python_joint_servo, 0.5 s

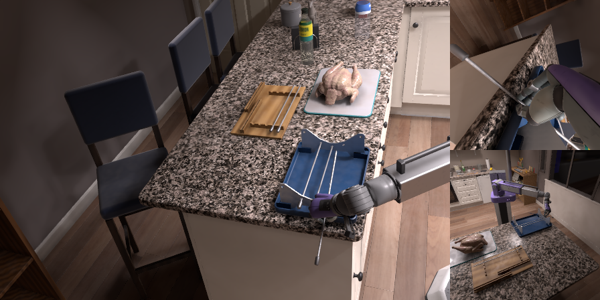R joints -57 86 191 -44 -74 36, 547 516 34, 14 -47 -87, 95 32 -2, 3, tips 14 38 122, 24 56 122, 6 56 123, -8 29 69, -17 31 61. Torso joints 672. Base. Camera 62 1370 1072, 57 -57 -59, -77 -61 -16
arm.servo_j([-0.991, 1.506, 0.191, -0.773, -1.300, 0.623])
arm.gripper.move(0.003)
arm.move_thumb(0.014, 0.038, 0.122)
arm.move_index(0.024, 0.056, 0.122)
arm.move_middle(0.006, 0.056, 0.123)
arm.move_ring(-0.008, 0.029, 0.069)
arm.move_little(-0.017, 0.031, 0.061)
torso.move(0.672)
base.move(0.000, 0.000, 0.000)

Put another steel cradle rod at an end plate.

arm.servo_j([-0.991, 1.506, 0.191, -0.771, -1.300, 0.622])
arm.gripper.move(0.008)
arm.move_thumb(0.015, 0.035, 0.122)
arm.move_index(0.024, 0.059, 0.123)
arm.move_middle(0.006, 0.059, 0.123)
arm.move_ring(-0.008, 0.029, 0.068)
arm.move_little(-0.016, 0.031, 0.062)
